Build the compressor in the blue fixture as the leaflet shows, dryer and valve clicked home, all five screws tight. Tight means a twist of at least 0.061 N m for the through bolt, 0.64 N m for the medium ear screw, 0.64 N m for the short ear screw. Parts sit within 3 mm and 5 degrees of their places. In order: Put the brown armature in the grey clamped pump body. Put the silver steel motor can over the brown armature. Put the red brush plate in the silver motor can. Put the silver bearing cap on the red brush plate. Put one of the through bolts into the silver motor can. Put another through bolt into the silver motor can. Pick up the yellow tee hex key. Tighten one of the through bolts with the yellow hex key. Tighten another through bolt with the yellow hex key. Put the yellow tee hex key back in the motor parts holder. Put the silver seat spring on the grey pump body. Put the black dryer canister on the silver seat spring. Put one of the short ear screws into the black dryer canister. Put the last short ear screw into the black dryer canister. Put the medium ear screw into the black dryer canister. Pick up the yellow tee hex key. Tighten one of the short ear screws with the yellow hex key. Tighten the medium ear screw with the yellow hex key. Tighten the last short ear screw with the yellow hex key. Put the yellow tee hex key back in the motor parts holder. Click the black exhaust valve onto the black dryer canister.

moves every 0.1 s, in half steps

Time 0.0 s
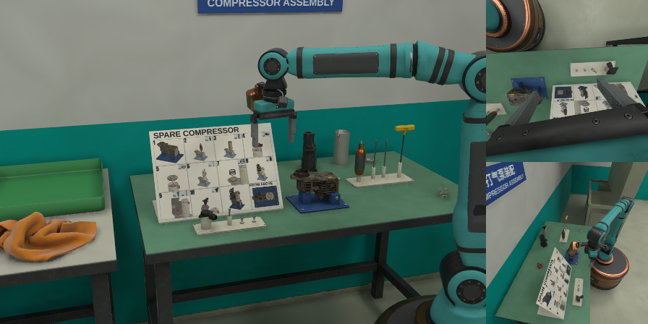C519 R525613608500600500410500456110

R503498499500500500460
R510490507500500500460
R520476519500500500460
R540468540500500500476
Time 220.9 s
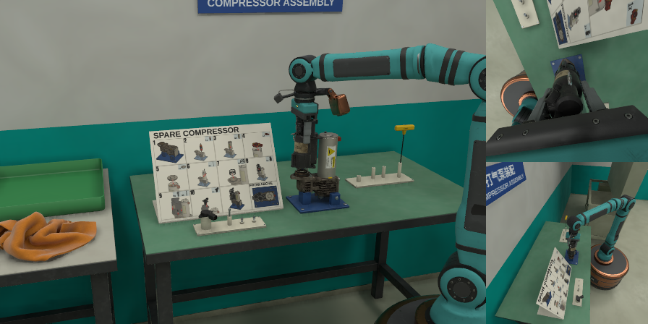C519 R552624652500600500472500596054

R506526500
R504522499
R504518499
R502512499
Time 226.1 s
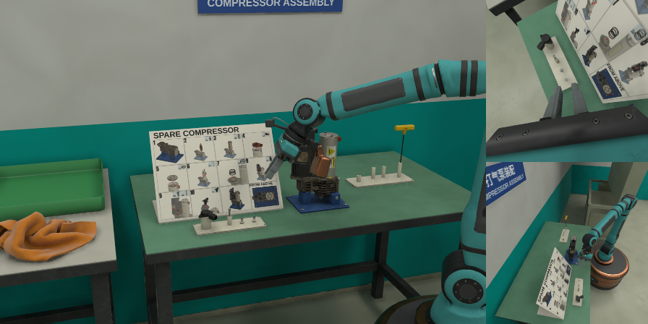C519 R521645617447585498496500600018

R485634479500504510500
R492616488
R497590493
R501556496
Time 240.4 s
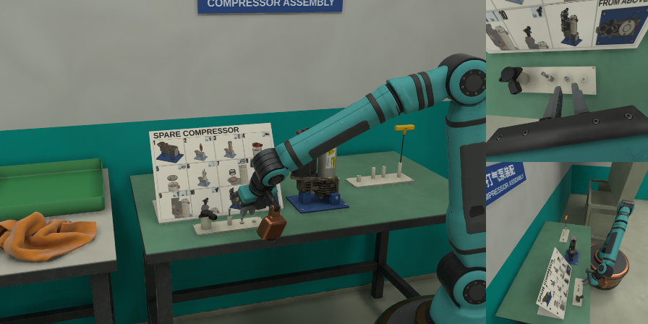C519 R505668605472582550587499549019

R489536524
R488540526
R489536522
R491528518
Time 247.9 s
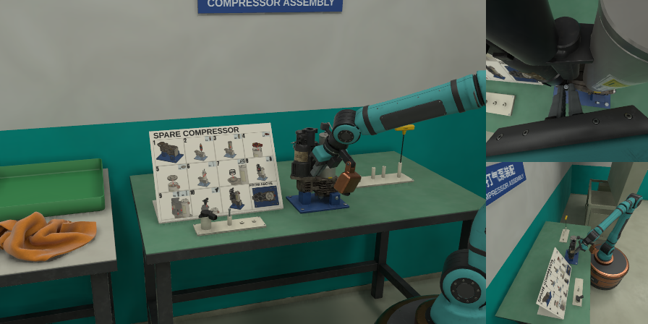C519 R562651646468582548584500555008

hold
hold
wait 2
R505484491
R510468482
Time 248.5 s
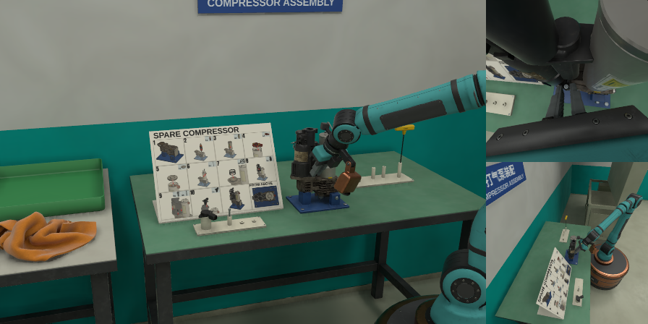C519 R563650646468582548584500555013

R506454468
R496450456500502500500
R464458441500506500500
R430468428502510501506
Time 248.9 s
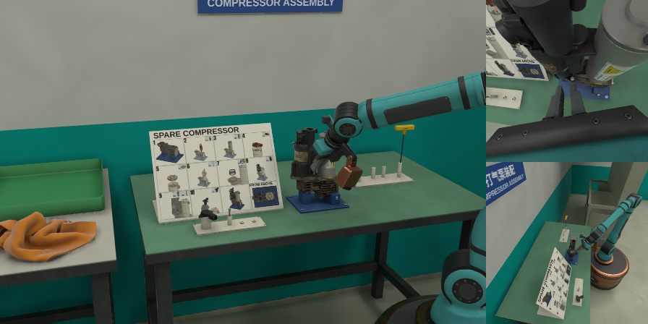C519 R562644641469582548584500554013

R402480421502512501500
R385490419502512501500
R376500421502512501500
R373506422503512502500
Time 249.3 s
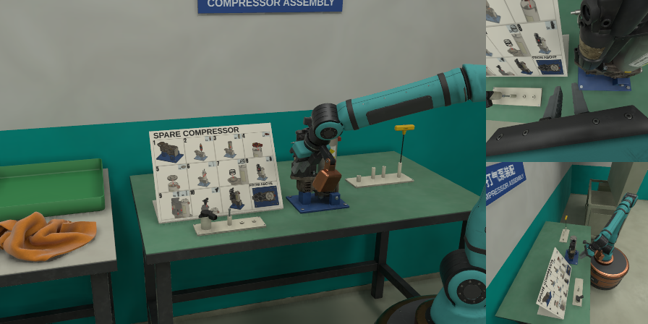C519 R544642628472581551588500548019

R372512424503514502500
R374516426503514502500
R372522428503514502500
R374526430502512501500
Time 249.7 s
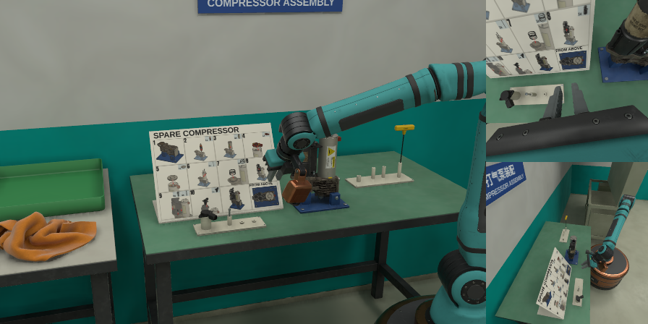C519 R524644616476580555591500540019

R373532431502512501500
R377536433502512501500
R380544436503512502500
R390552442503510502500
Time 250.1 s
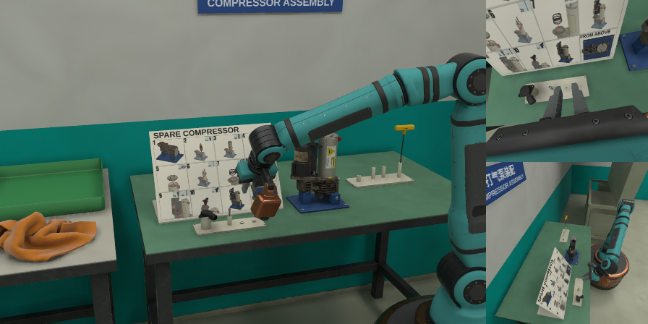C519 R505650606480579557594499534019

R413556455
R442552469502504501500
R471536483
R488518492499502502500
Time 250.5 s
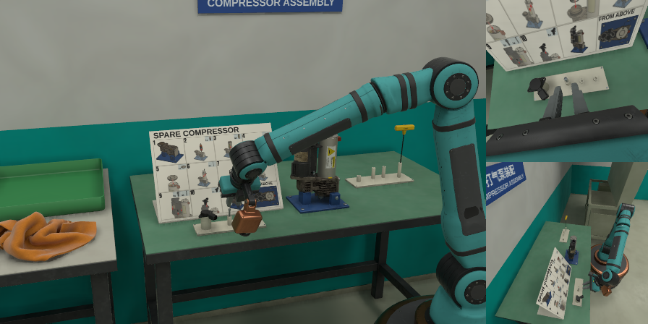C519 R495658601481579559595499531019

hold
hold
hold
R498510508
R496524518
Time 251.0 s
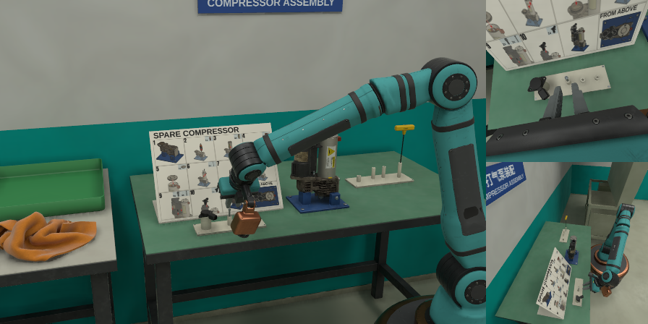C519 R495659601481579558595500531019

R493536528
R492540530
R493536528
R496528522
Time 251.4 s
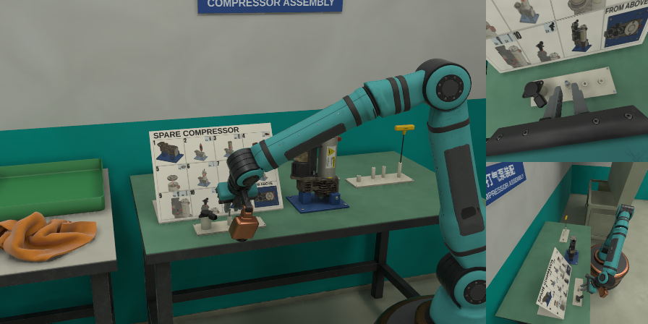C519 R493665606481579558595500531019

R497518514
R501506507
hold
hold
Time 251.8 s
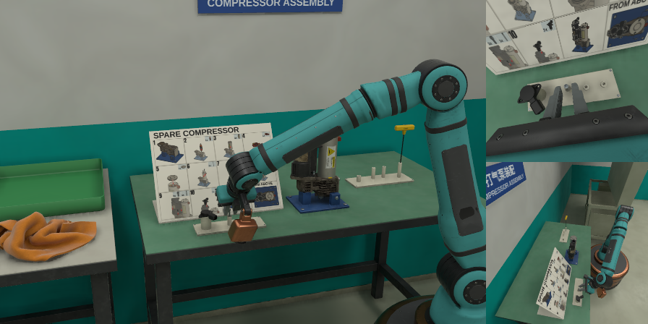C519 R493668608481579558595500531019

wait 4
R503496499
hold
hold
R503496499500500500481
hold
hold
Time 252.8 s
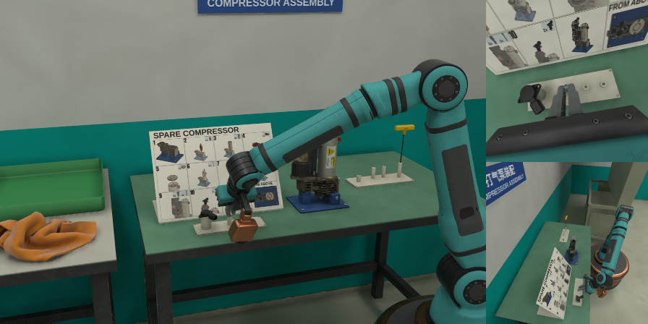C519 R493667608481579558595500531007

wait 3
R502482501
R502464501
R503440499
R504422500
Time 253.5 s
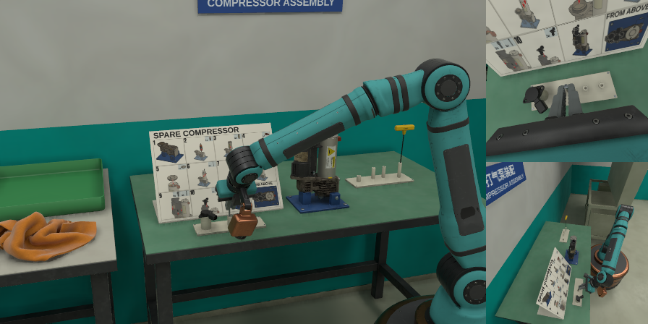C519 R493662608481579558595500531007

R513412511502512501500
R522408522502526501500
R541410543504548500500
R556412560506566501500
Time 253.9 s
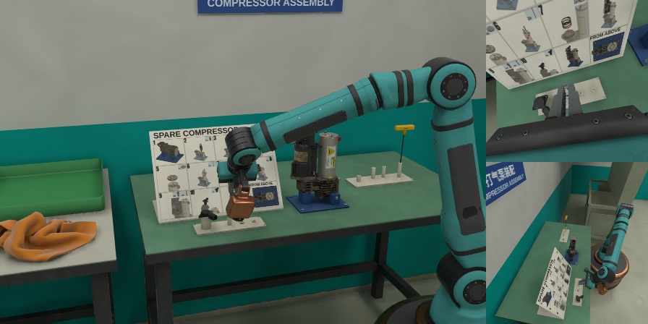C519 R496649611489578561598500517007

R571420572507580498500
R578428578507588498500
R584436578507590497500
R586442579508592496500
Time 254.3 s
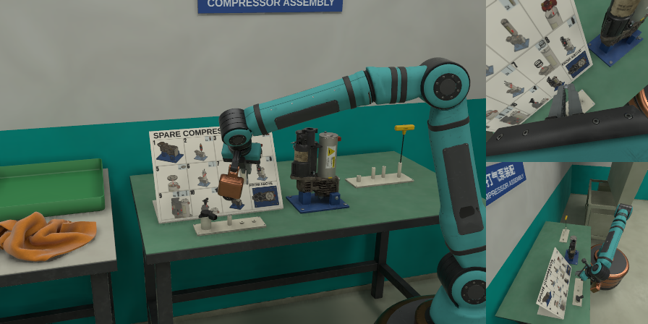C519 R507638623517577562596500473007

R589446577508592496500
R591450577507592495500
R594452576505590494500
R597456575504588494500
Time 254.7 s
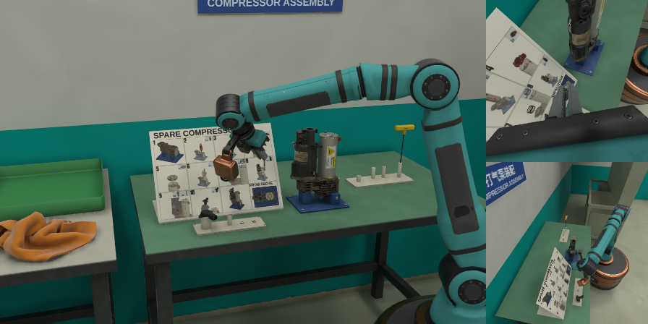C519 R521631635546575548573500432007

R599460574503582494500
R600466569502574493500
R590476558503556494500
R577488543503536497500
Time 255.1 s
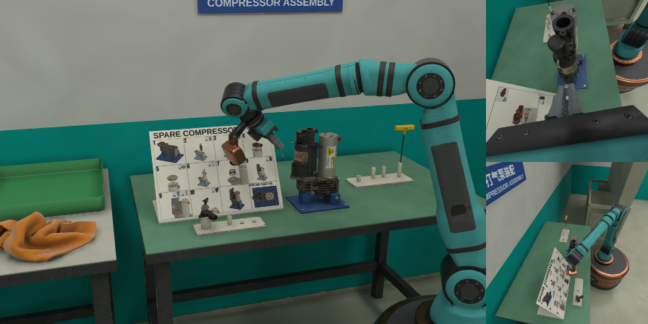C519 R534627644562573530545499411007

R560502530
R549514521501508498500
R534516514
hold
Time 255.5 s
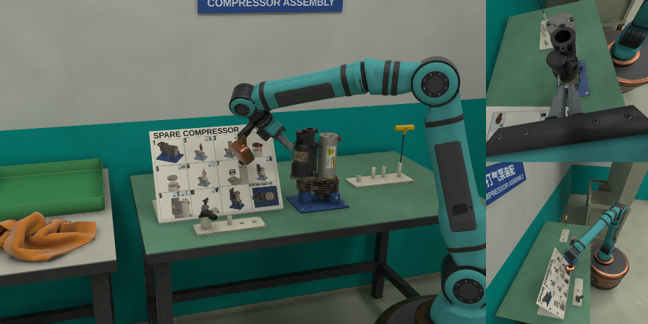C519 R542628649565572526538499408007

hold
hold
hold
R503502499
R503506499
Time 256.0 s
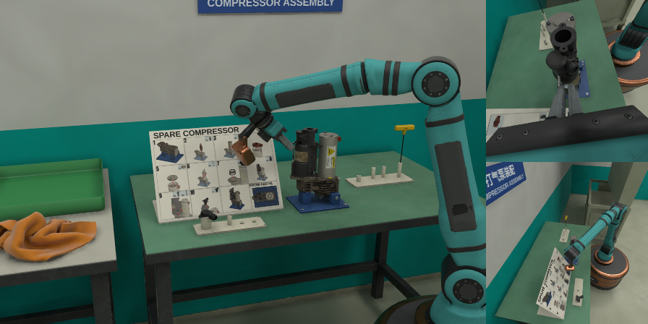C519 R542629649565572526538499407007

R503510499
R503512499
hold
hold
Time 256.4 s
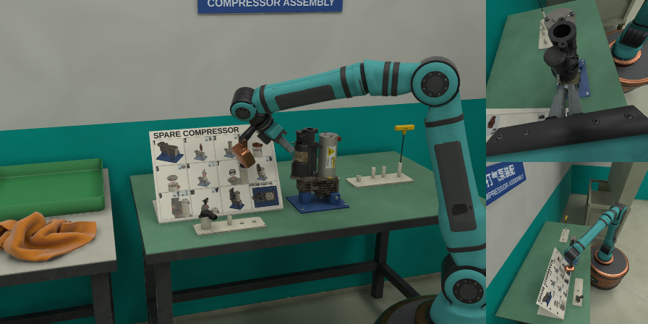C519 R542631649565572526538499407007

hold
hold
R504498500498500503500
R506498499497500508500
R507498500496500510500
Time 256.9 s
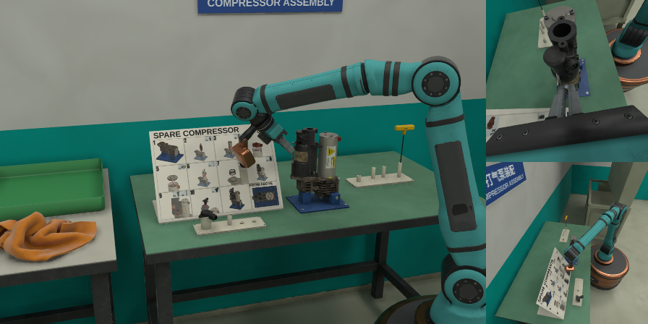C519 R543631649563573525538499407007

R507498500498500511500
R506500501498500511500
R506500501496500510500
R507504500497500510500
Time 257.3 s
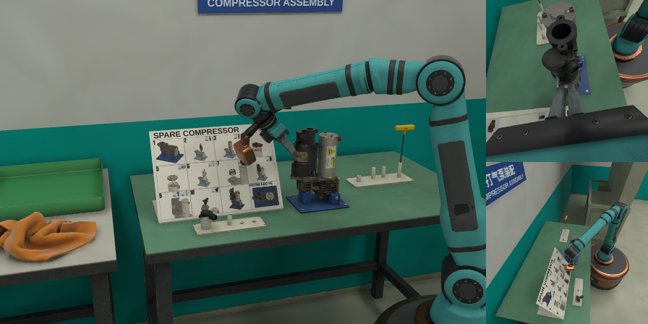C519 R543632649559577524538500407007

R505508499498500508500
R505518499499500506500
R503528499
R503538499
